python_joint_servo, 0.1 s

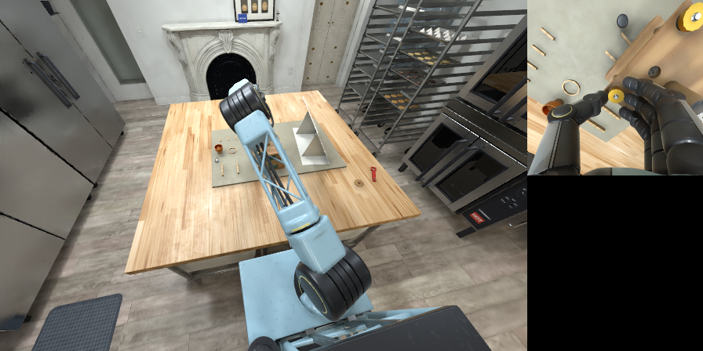R joints -21 58 -35 65 33 66 127, 911 51 1087, 0 0 -100, -78 -63 0, 26, tips 0 -24 176, 30 21 177, 0 25 179, -30 19 177. Torso joints 644. Base. Camera 14 187 1791, 62 -14 -77, -22 -98 0
arm.servo_j([-0.362, 1.015, -0.613, 1.135, 0.569, 1.153, 2.212])
arm.gripper.move(0.026)
arm.move_thumb(0.000, -0.024, 0.176)
arm.move_index(0.030, 0.021, 0.177)
arm.move_middle(0.000, 0.025, 0.179)
arm.move_ring(-0.030, 0.019, 0.177)
torso.move(0.644)
base.move(0.000, 0.000, 0.000)

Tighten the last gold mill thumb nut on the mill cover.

arm.servo_j([-0.339, 0.993, -0.555, 1.149, 0.514, 1.132, 1.958])
arm.gripper.move(0.034)
arm.move_thumb(0.000, -0.030, 0.176)
arm.move_index(0.030, 0.026, 0.178)
arm.move_middle(0.000, 0.029, 0.179)
arm.move_ring(-0.030, 0.026, 0.178)
